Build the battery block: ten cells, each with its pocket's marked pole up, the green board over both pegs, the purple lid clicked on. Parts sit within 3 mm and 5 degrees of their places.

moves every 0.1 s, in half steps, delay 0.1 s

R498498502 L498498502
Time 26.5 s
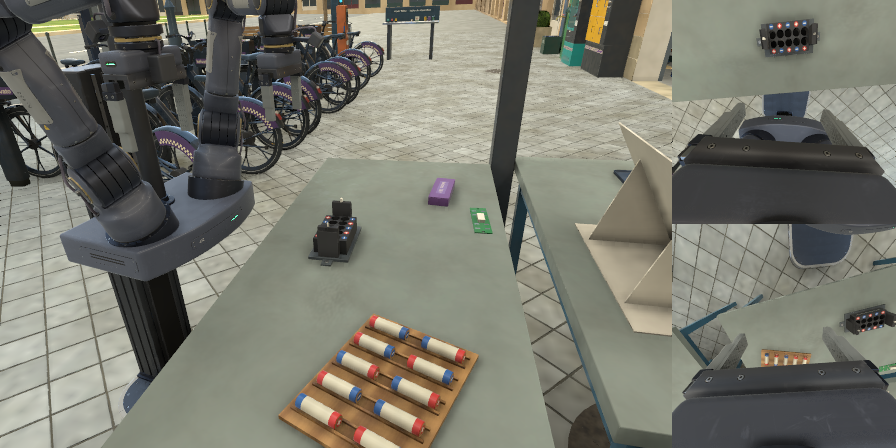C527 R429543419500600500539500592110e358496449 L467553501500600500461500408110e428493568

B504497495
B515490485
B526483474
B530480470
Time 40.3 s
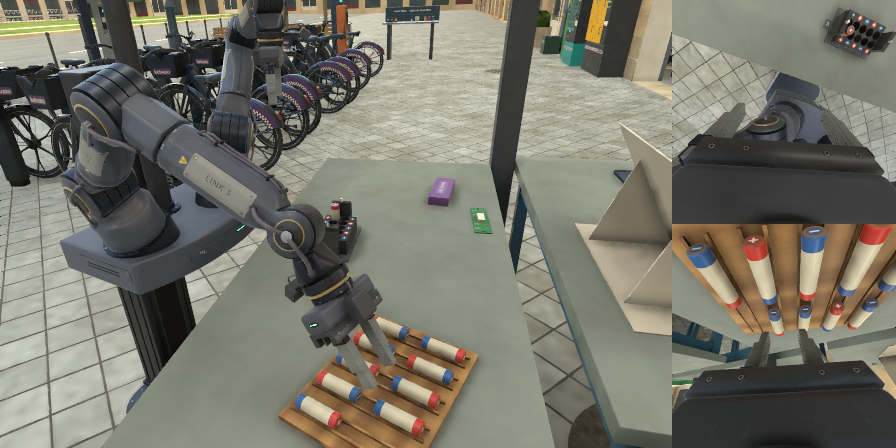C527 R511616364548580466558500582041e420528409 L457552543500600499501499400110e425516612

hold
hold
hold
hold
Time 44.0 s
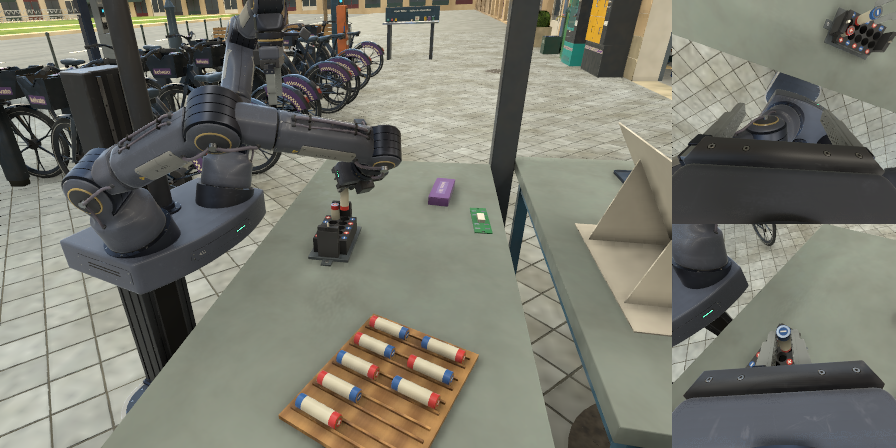C527 R500598498467562571591500541020e446540436 L457552544500600499501499400110e425516612

hold
hold
hold
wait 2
R497498497
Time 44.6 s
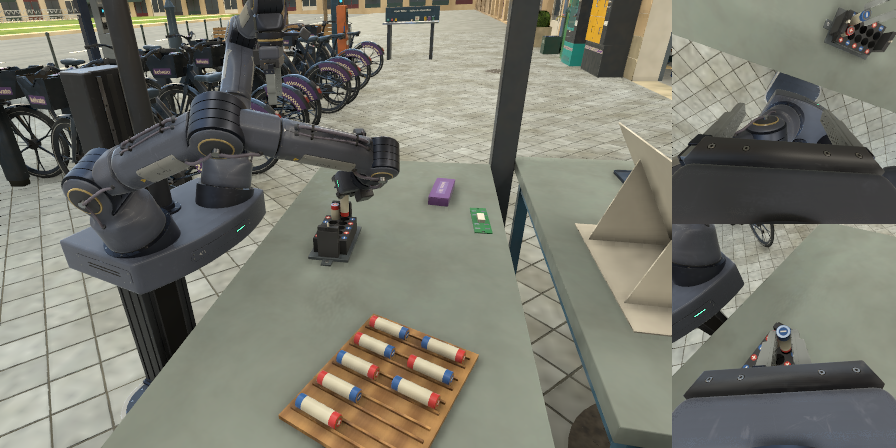C527 R500602500468562572591500541020e447542436 L457552544500600499501499400110e425516612

hold
hold
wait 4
R498502500
R496506501
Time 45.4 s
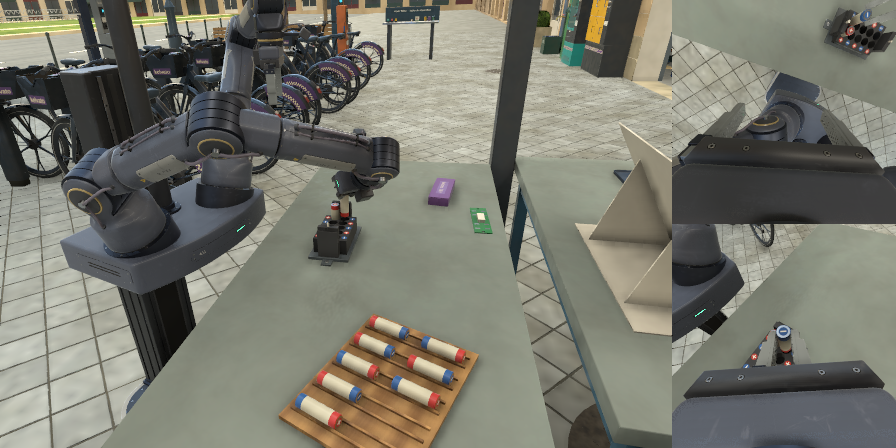C527 R500602499468562572591500541020e447542436 L457552544500600499501499400110e425516612

R496508501
R498510500
R498510498
R498510498
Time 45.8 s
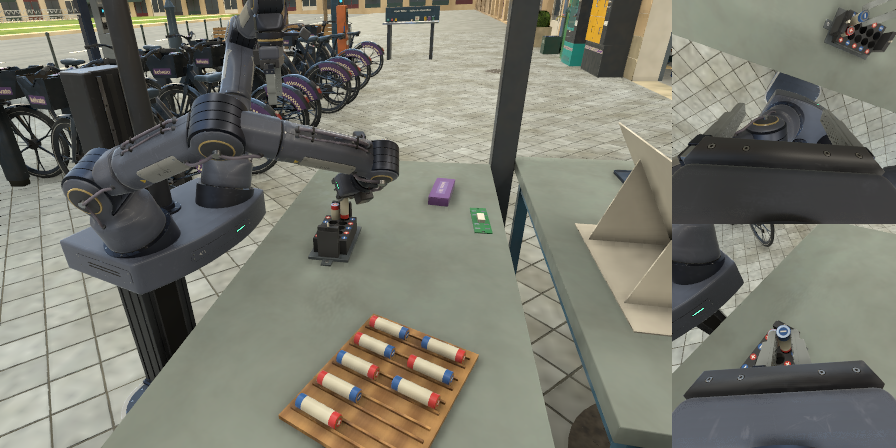C527 R500604500468562572591500541020e447543436 L457552544500600499501499400110e425516612

R498510498
R498510498
R498508498
R498510498
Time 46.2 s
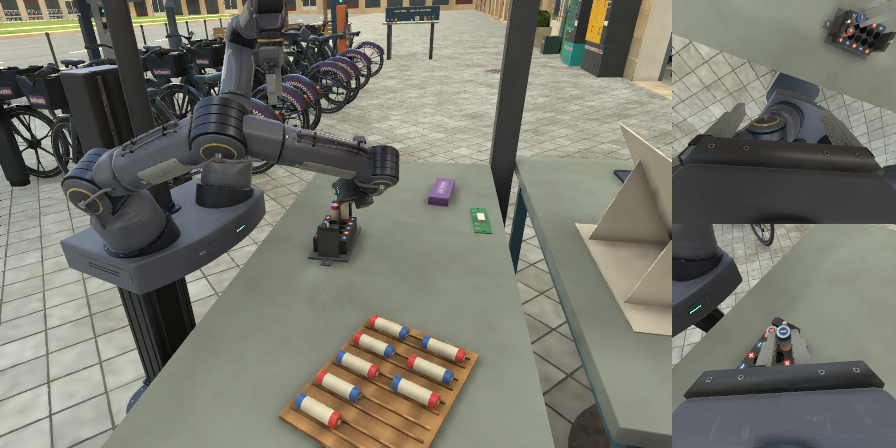C527 R500607500468562572591500541020e448544436 L457552544500600499501499400110e425516612

R498510500
R498510500
R498510498
R498510498
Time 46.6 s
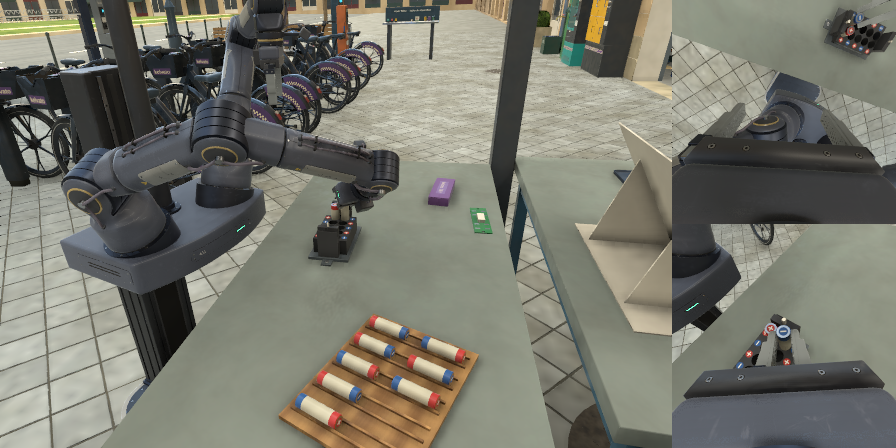C527 R500609500468562572591500541020e448545436 L457552544500600499501499400110e425516612

R496506499500500500510
R496502501500500500505
hold
R498498498
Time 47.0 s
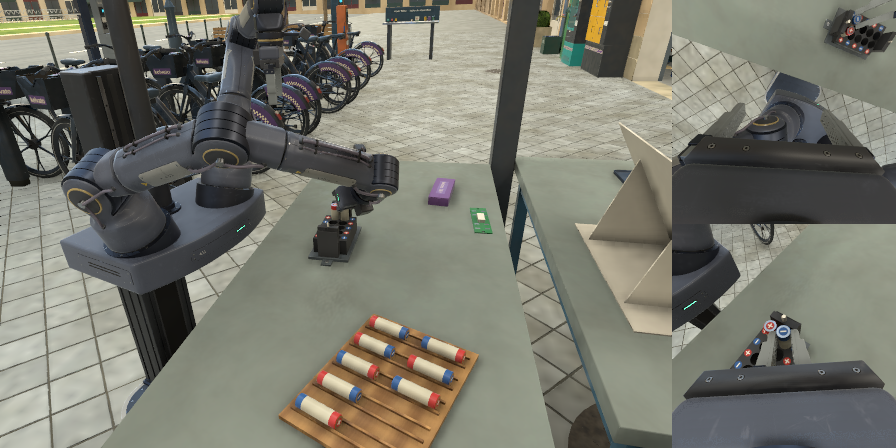C527 R500611500468562572591500541024e449546436 L457552544500600499501499400110e425516612

hold
hold
hold
hold
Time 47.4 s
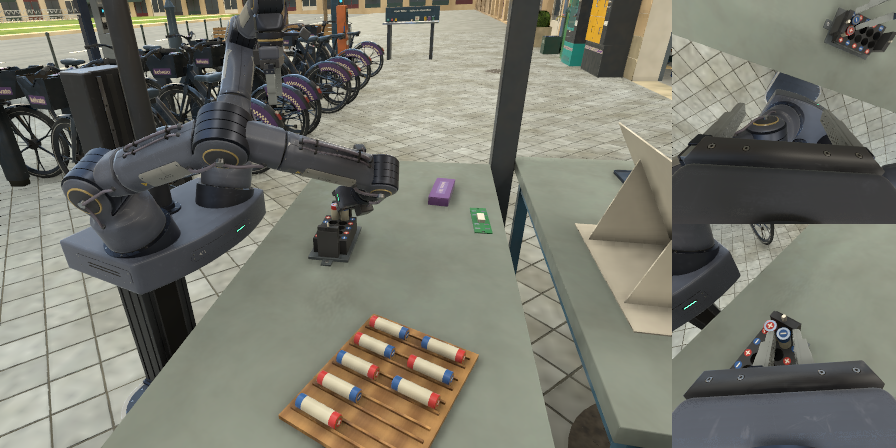C527 R500611500468562572591500541025e449546436 L457552544500600499501499400110e425516612

hold
hold
R505486476495498497500
R513476448488496494500
R520480415476490487500
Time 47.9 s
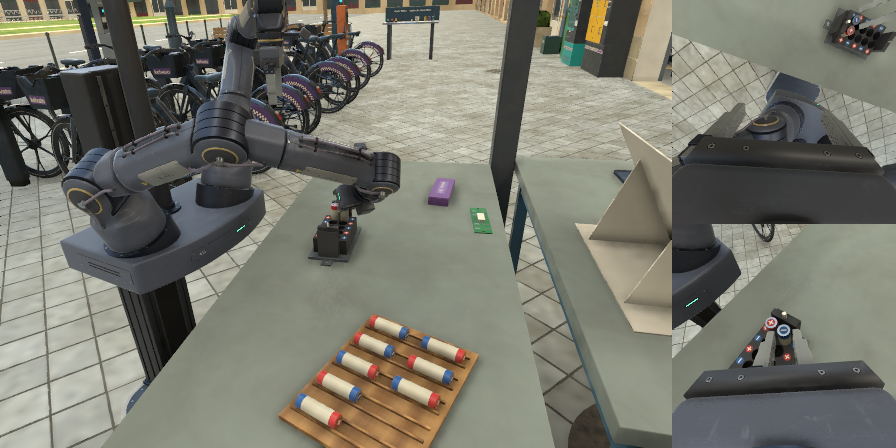C527 R501609496468564570591500541025e448546436 L457552544500600499501499400110e425516612

R523492396463484482504
R527500387456482477500
R529504385453482476507
R530506382455482473500
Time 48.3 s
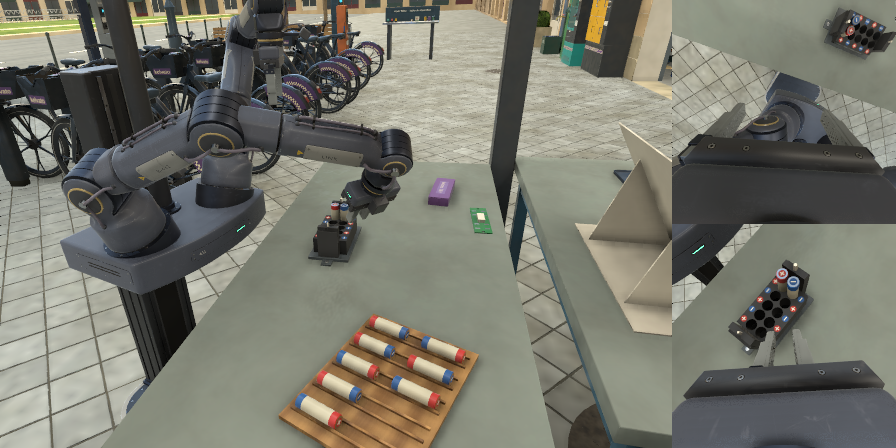C527 R507608475472583548586500551025e447541437 L457552544500600499501499400110e425516612

R530506382456480471504
R531508386456480469500
R533510386457480467503
R534508388459482466500
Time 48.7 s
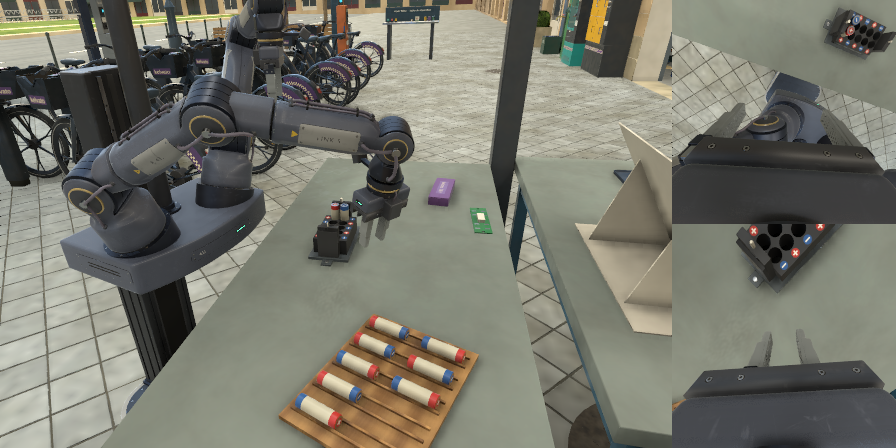C527 R514610450487598516578500562037e445536439 L457552544500600499501499400110e425516612

R535508383459482464503
R534510390461482464500
R534510390463482463500e476478475
R535510391464482461500e477482472
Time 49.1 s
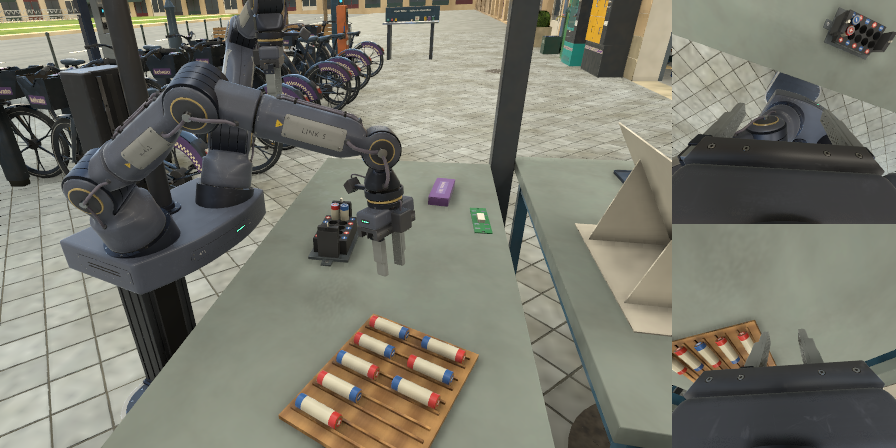C527 R521612429510599490570500571040e440530436 L457552544500600499501499400110e425516612

R536512391466480459500e481488478
R537516393468482460500
R533520396473484463500
R525528420484490475500
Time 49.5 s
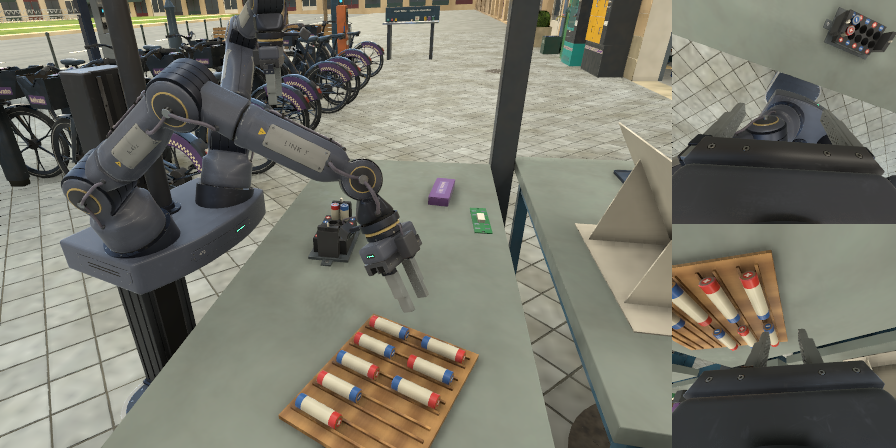C527 R530614406539587470560500580040e437528431 L457552544500600499501499400110e425516612

R516530443491494486500
R508520472
hold
hold
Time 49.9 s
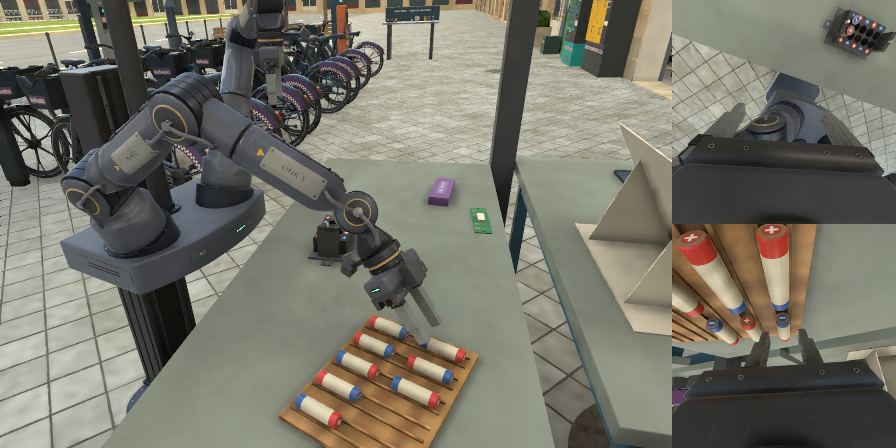C527 R534620393551579466555500583040e438533427 L457552543500600499501499400110e425516612

hold
hold
R500520500500502500492
R500536498500502500460
R498530500
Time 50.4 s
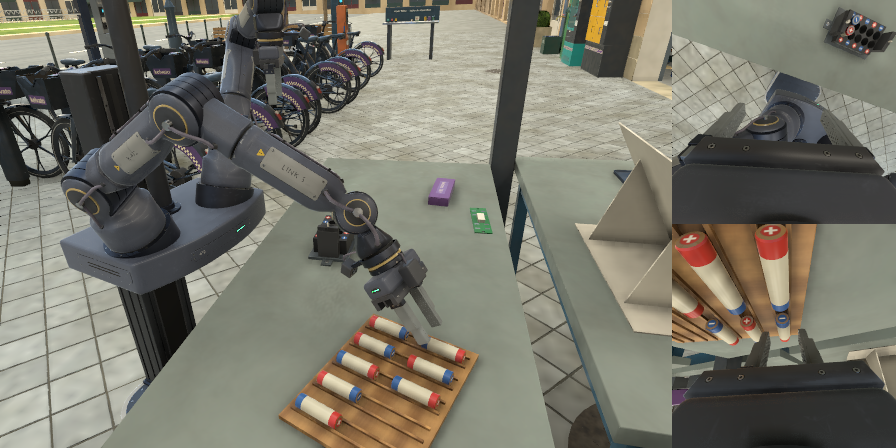C527 R534621393551579465556500583040e439534428 L457552544500600499501499400110e425516612

R498508498
hold
hold
hold
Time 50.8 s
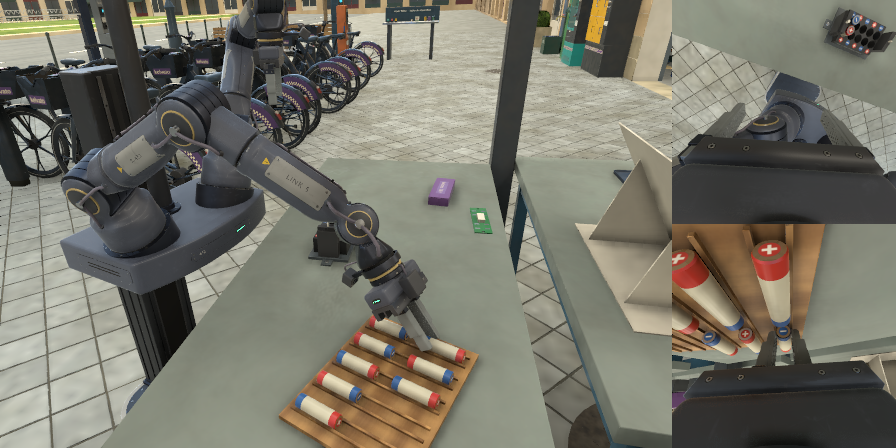C527 R534625393551579465556500583020e440536428 L457552544500600499501499400110e425516612

R496494501
R495474507
R490452521503502503500
R477440552512506516500
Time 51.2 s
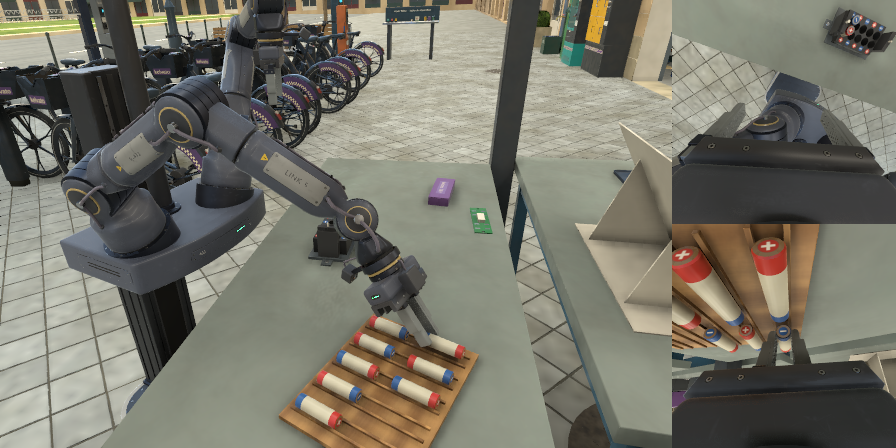C527 R534622394551579465556500583020e440534429 L457552543500600500501500400110e425516612

R464438584520510526500
R454438605529512536500
R449448610534514541500
R448452615537514543500
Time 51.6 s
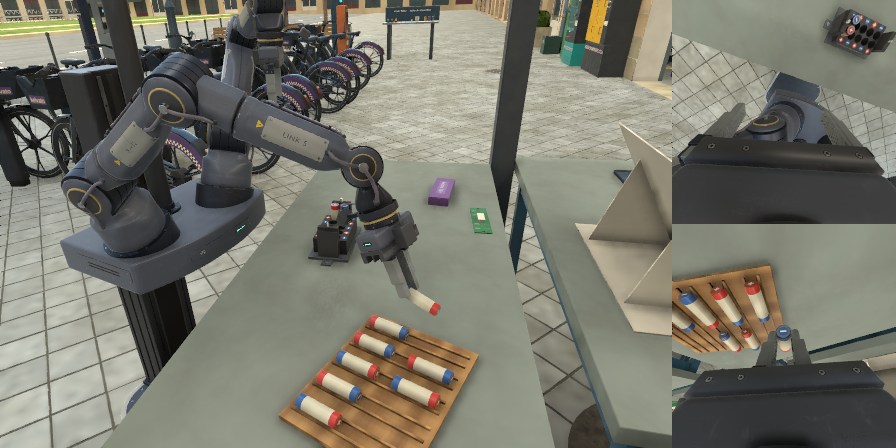C527 R526610412530592476562500578020e435526431 L457552544500600499501499400110e425516612

R447454619539514544500
R447454625541514544500
R447458625542514542500
R447460625542514540500
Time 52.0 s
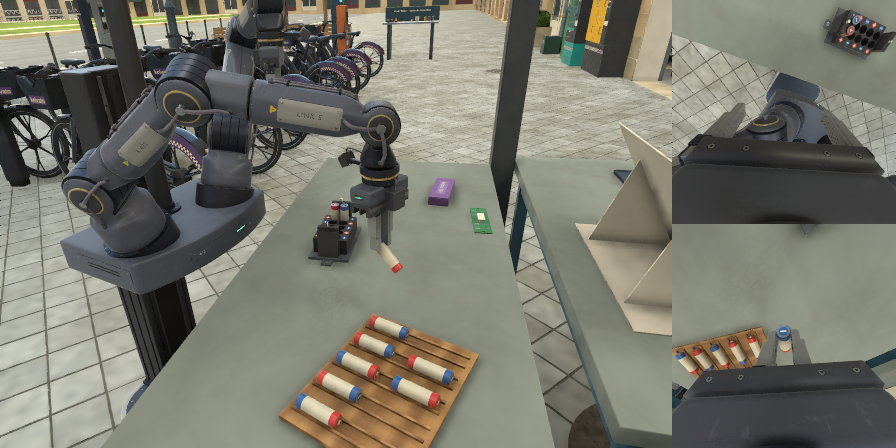C527 R515600437499600501570500571020e438527436 L457552544500600499501499400110e425516612

R447462627544516539500
R450464629544516539500
R450470629545516537500e516524496
R449478625547514534500
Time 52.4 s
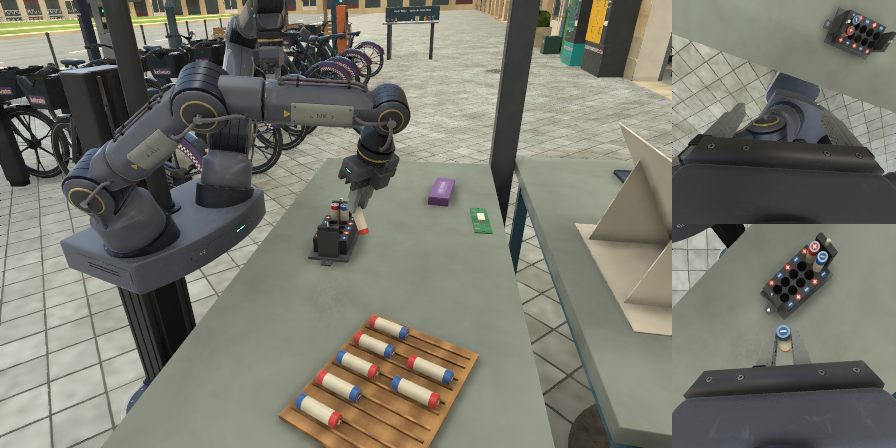C527 R505593463473591533578500563020e442531439 L457552544500600499501499400110e425516612

R449488627547514534500
R455512617542514529500
R462536601536512523500
R476552563522508514500
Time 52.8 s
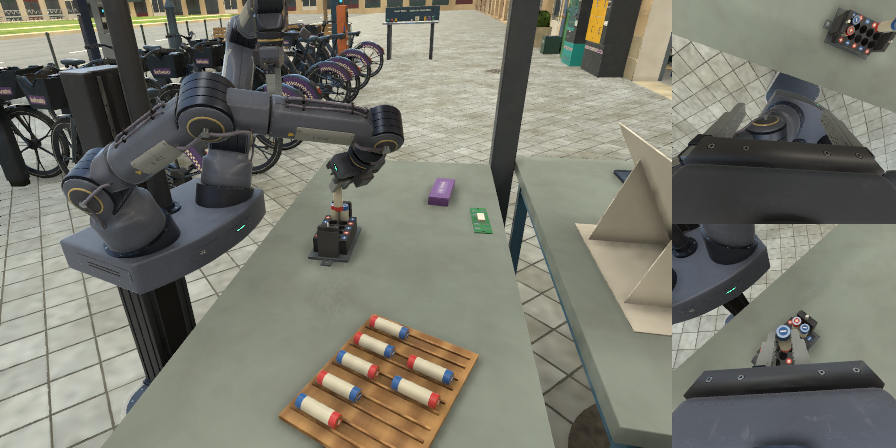C527 R495593489459568561583500555020e443535437 L457552544500600499501499400110e425516612

R488556527510504506500
R495540507
R496514501
hold
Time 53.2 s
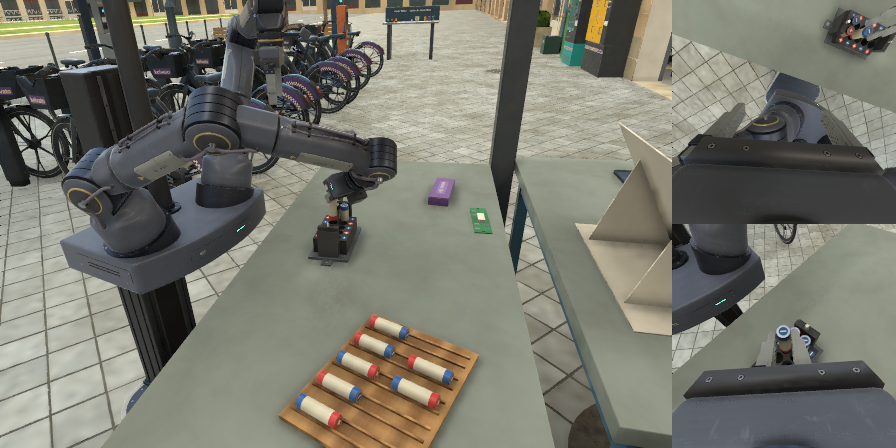C527 R493602495458562567585500553020e446540435 L457552544500600499501499400110e425516612

hold
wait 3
R498500498
R498504498
R500508498
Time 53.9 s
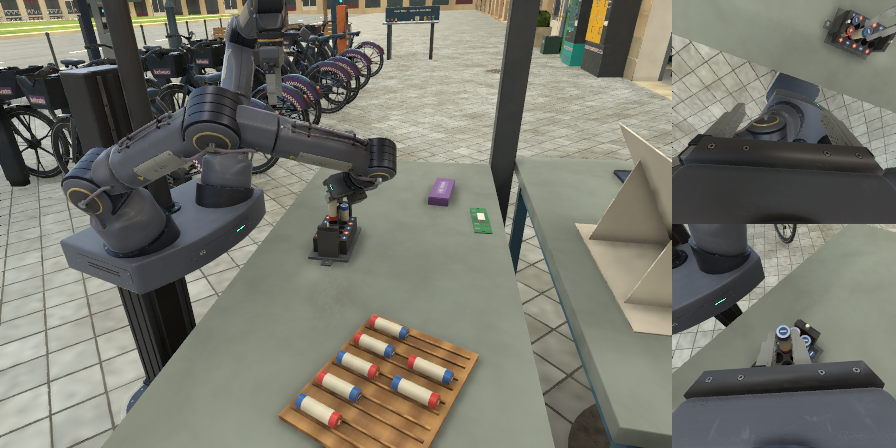C527 R492603495458562567585500553020e446540435 L457552544500600499501499400110e425516612

R498510498
R498510498
R498510500
R498510500
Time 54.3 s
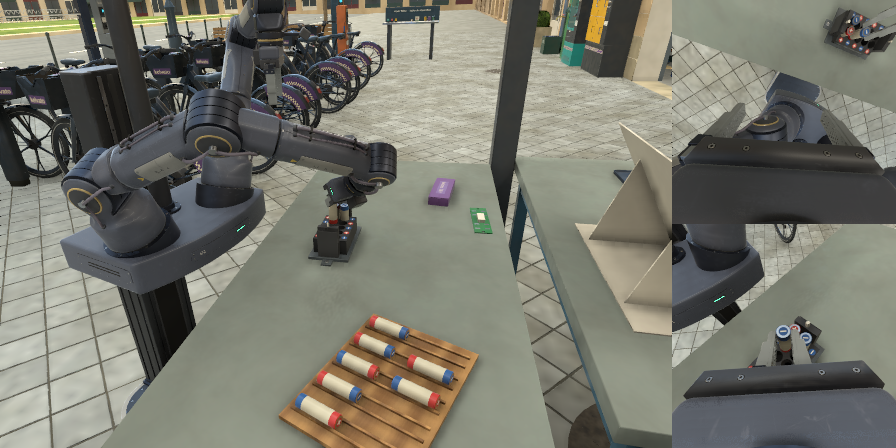C527 R493605495458562567585500553020e446541435 L457552544500600499501499400110e425516612

R498508498
R498508498
R498510498
R498510498
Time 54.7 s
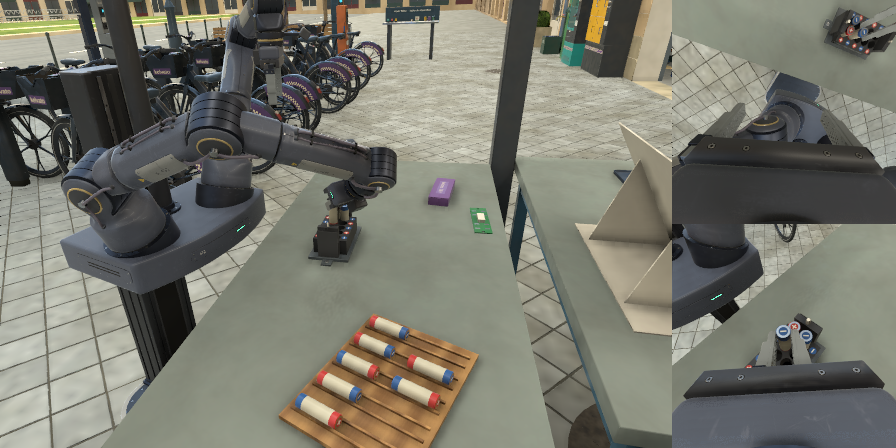C527 R493607495458562567585500553020e447542435 L457552544500600499501499400110e425516612

R498510498
R498508498
R498508498
R498508498
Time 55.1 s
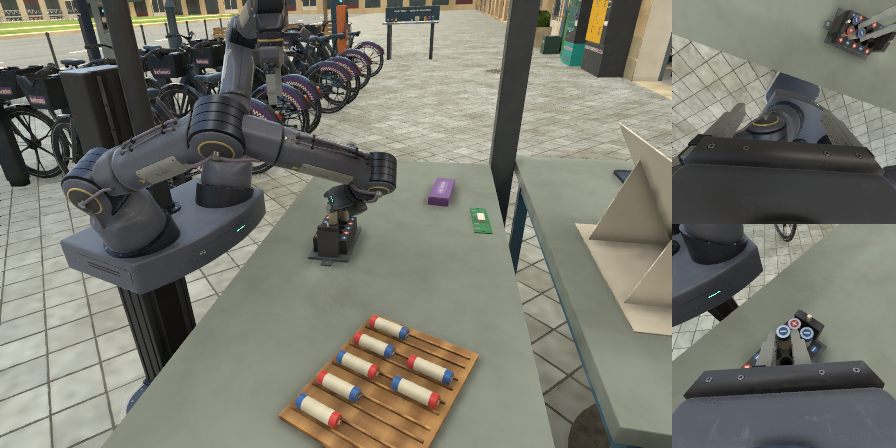C527 R493610495458562567585500553020e447543435 L457552544500600499501499400110e425516612

R498510500
R498508500500500500510
R498502498500500500505
hold
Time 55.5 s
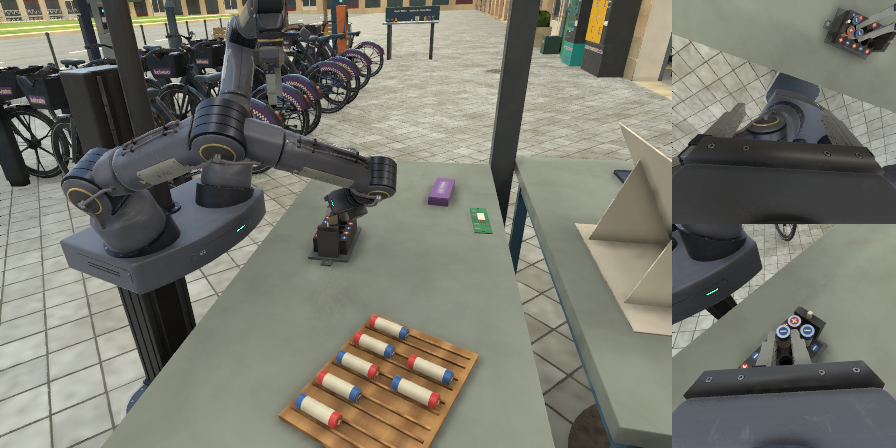C527 R493612495458562566585500553021e448545436 L457552544500600499501499400110e425516612

hold
hold
hold
hold
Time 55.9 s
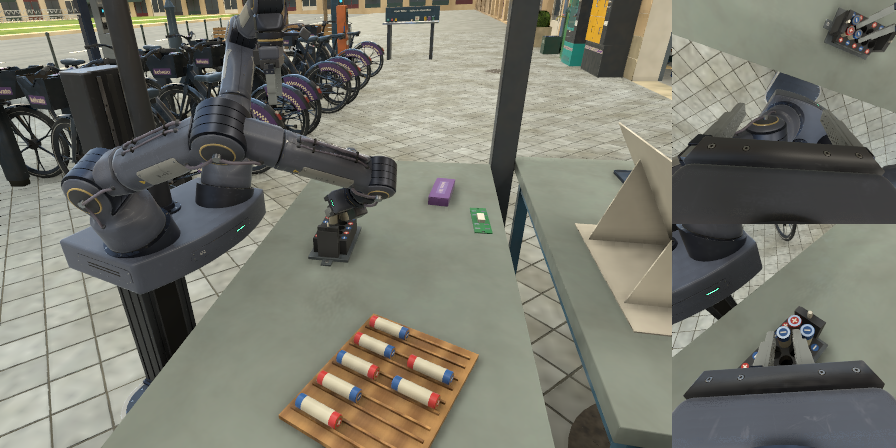C527 R493612495458562567585500553025e448544435 L457552544500600499501499400110e425516612

hold
hold
R498474492
R499448476495498497500
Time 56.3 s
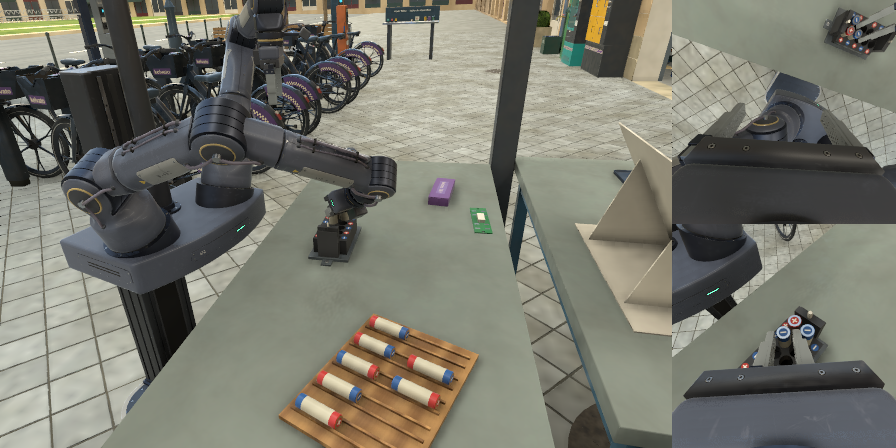C527 R493611495458562566585500553025e448544435 L457552544500600499501499400110e425516612

R502444438480494486500
R506460400468490479504
R509476377459486473500
R510492375456484469508
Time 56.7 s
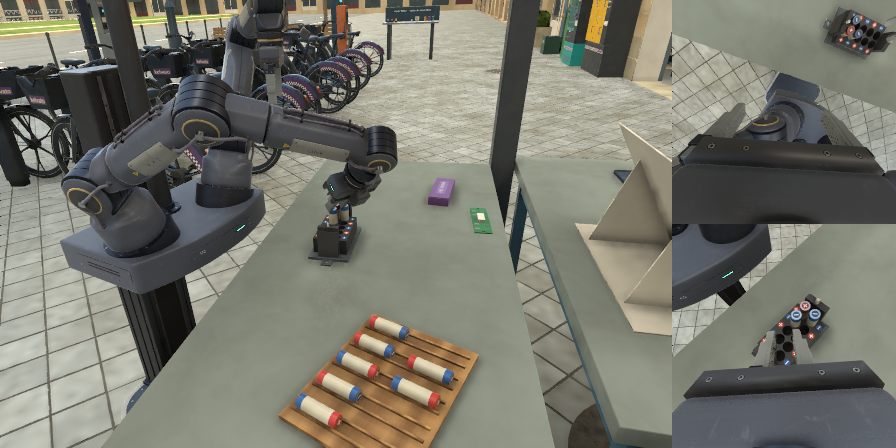C527 R494602479463576554582500557025e443535434 L457552544500600499501499400110e425516612

R511500370455484465500
R511506370457484465512
R513508370457484465500
R515512367457484463504e456464479
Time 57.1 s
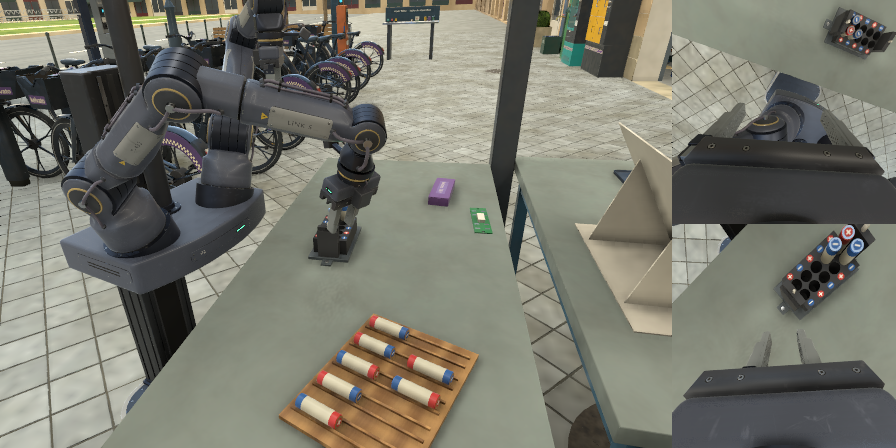C527 R497602452481596522575499567037e435525433 L457552544500600499501499400110e425516612

R515516369460484462500
R515520371462484460500
R517524371461484458500
R516528375461486458500
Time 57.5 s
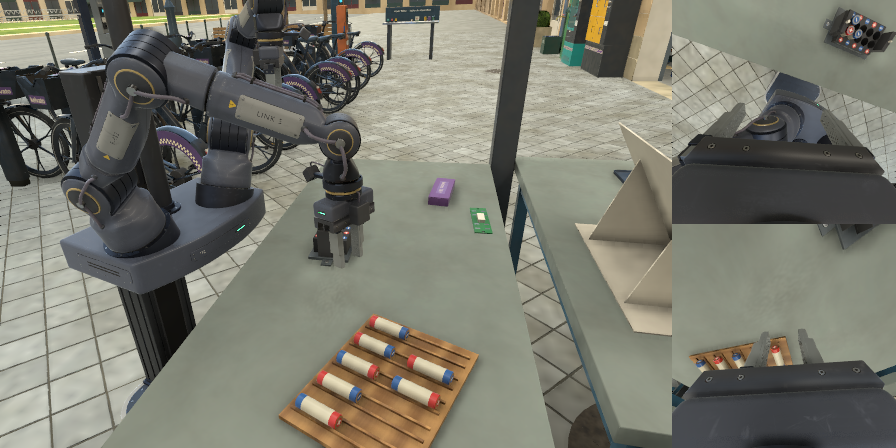C527 R501606424508599493566500575041e425518428 L457552544500600499501499400110e425516612

R516538381466486459500
R515546394471486462500
R509552424480492474500
R504550456491496486500
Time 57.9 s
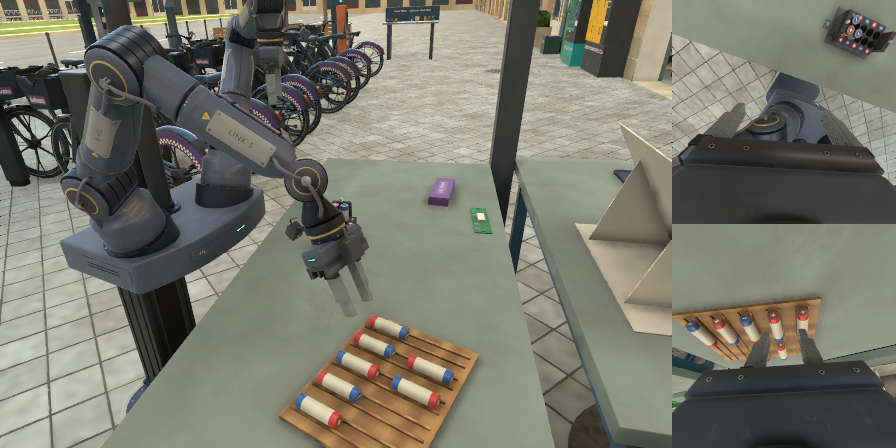C527 R505615400537589473558500581041e420516425 L457552543500600499501499400110e425516612

R502532481
hold
R498500500
hold
hold
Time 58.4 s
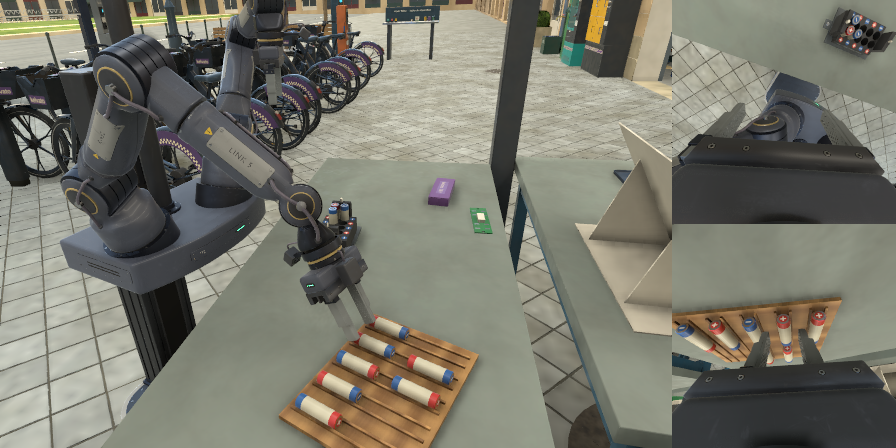C527 R506620396541587472557500582041e423518424 L457552543500600499501499400110e425516612

hold
hold
hold
R498500502
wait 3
R498518500500498500492
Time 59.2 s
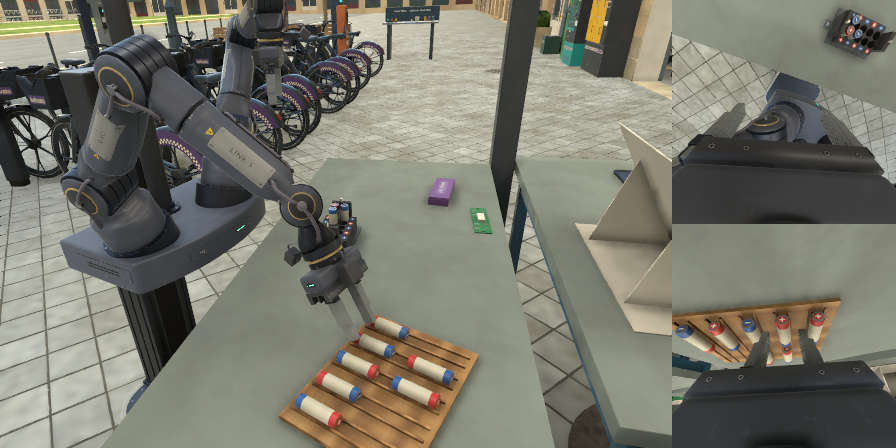C527 R506621396541587472557500582041e423518424 L457552544500600499501499400110e425516612

R498534502500498500460
R496528501
hold
hold
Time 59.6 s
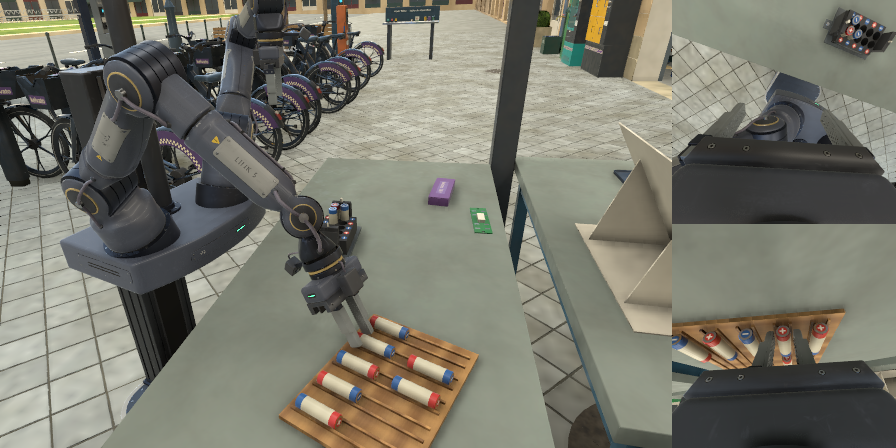C527 R506626397541587472557500582021e426521424 L457552543500600499501499400110e425516612

hold
hold
R498494502
R500474508
R498452519503502503500
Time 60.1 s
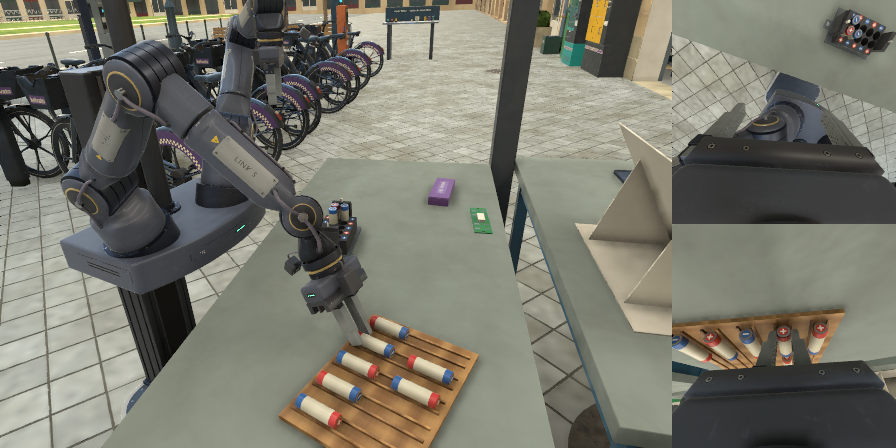C527 R506625397541587472557500582020e426520424 L457552543500600499501499400110e425516612

R495438550512506516500
R490438580521510528500
R488442601529512536500
R488448609534512541500
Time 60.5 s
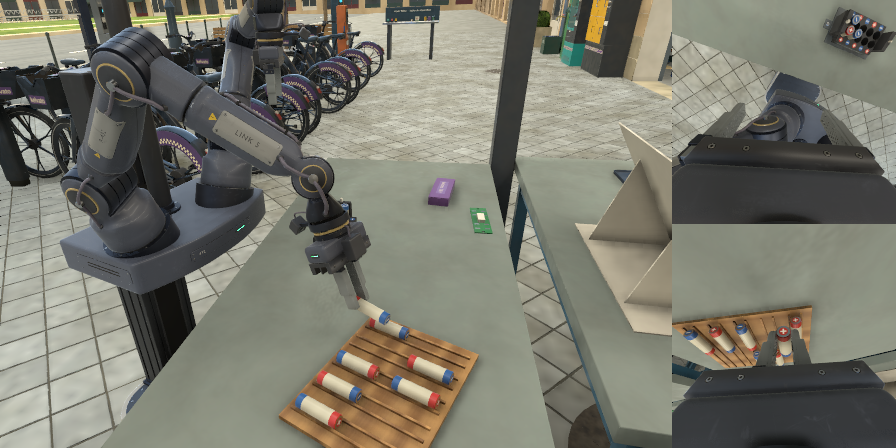C527 R504613409527594480561500579020e422516425 L457552543500600499501500400110e425516612

R489452611537512543500
R488452616539514544500
R486454616540514542500
R488458618540514540500
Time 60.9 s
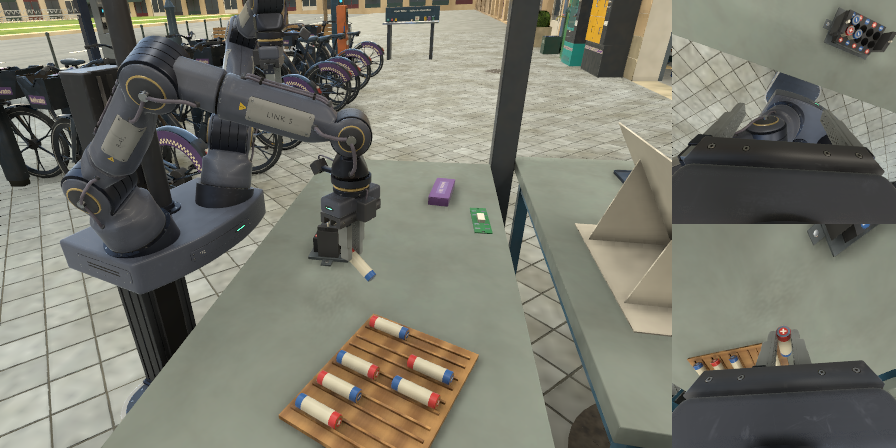C527 R502603433495600505569500573020e429520429 L457552544500600499501499400110e425516612

R490460617540514538500e551550515
R489462620542516538500e551554515
R490466615543516535500
R491470621545514537500
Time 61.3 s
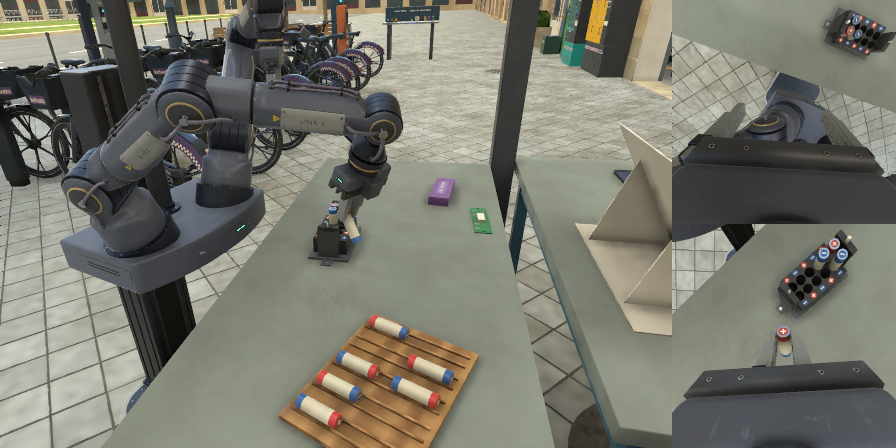C527 R500594458470589535576500565020e439529433 L457552544500600499501499400110e425516612

R493478621545514535500
R492490619544514531500
R494512608541514527500
R496536591536512523500
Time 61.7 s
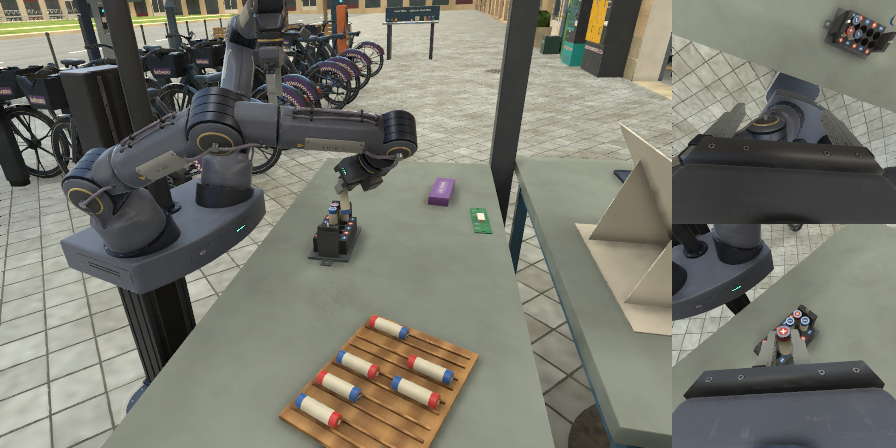C527 R499591483456564563582500557020e447541437 L457552544500600499501499400110e425516612

R497556560524508513500
R498558525509504504500
R497536505
R498512498500500500500
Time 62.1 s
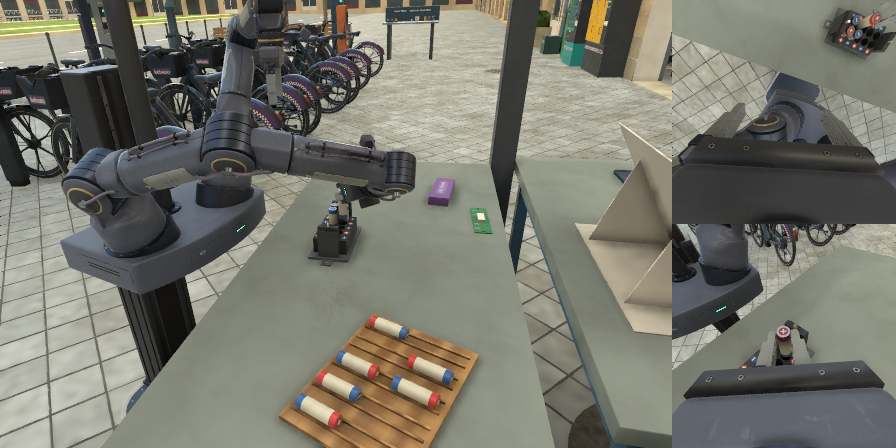C527 R498602494454550573585500553020e451551438 L457552544500600499501499400110e425516612

hold
hold
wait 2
R496498499
R495498497
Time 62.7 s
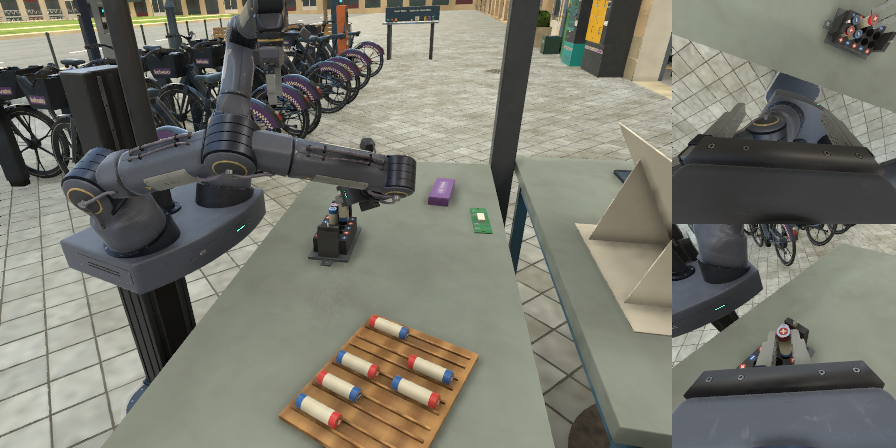C527 R499602494454550573585500553020e451552438 L457552544500600499501499400110e425516612

hold
hold
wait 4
R498500500
R498504500
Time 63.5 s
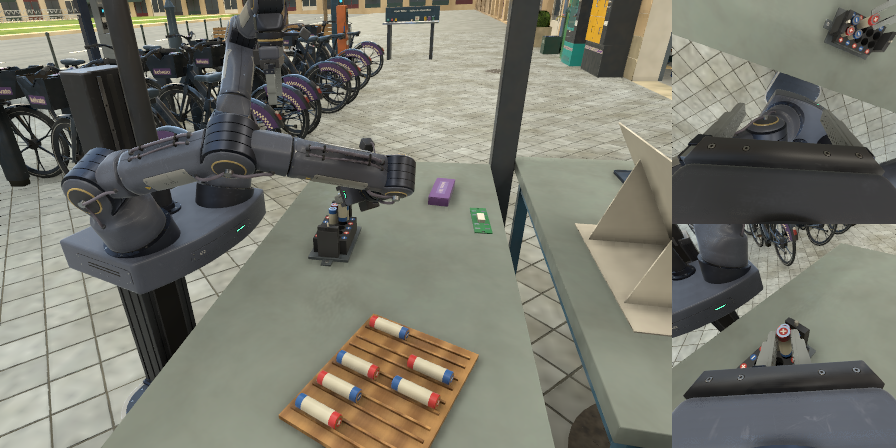C527 R498602494454550573585500553020e451551437 L457552544500600499501499400110e425516612

R498508500
R498510498
R498510498
R498510498
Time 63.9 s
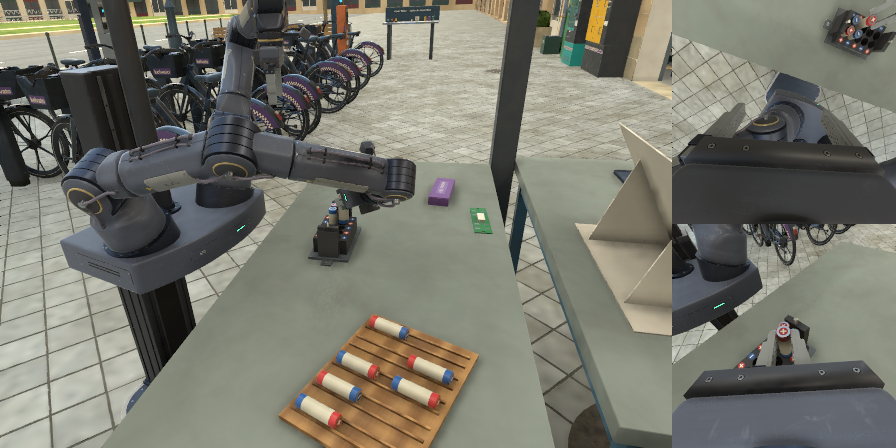C527 R498604494454550573585500553020e451553438 L457552544500600499501499400110e425516612

R498510498
R498510498
R498510498
R498510498
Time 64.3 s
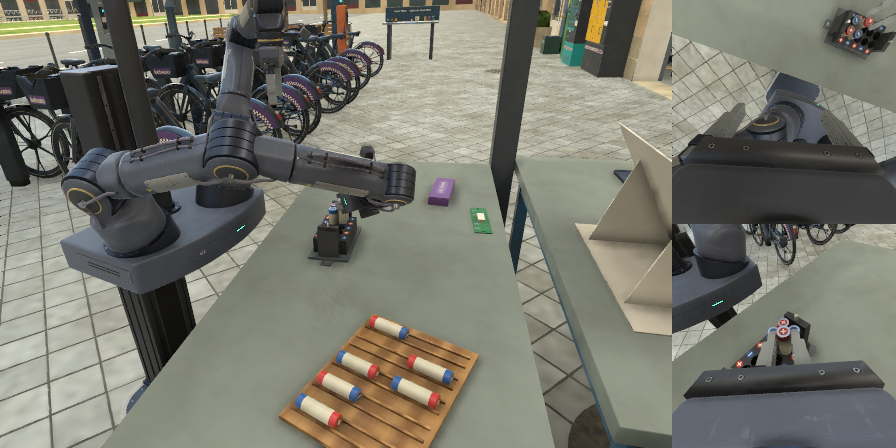C527 R498607494454550573585500553020e452554438 L457552544500600499501499400110e425516612

R498508500
R498508500
R498510498
R498510498
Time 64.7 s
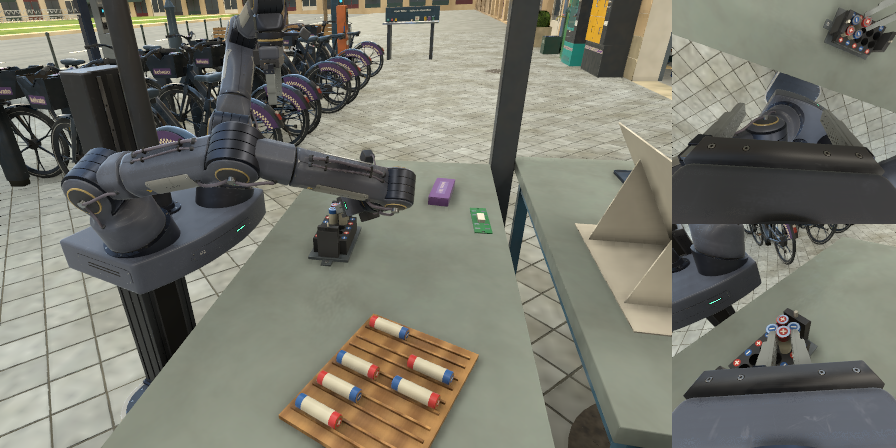C527 R498609494454550573585500553020e452555438 L457552544500600499501499400110e425516612

R498510498
R498508498
R498506498500500500510
R498502498500500500505
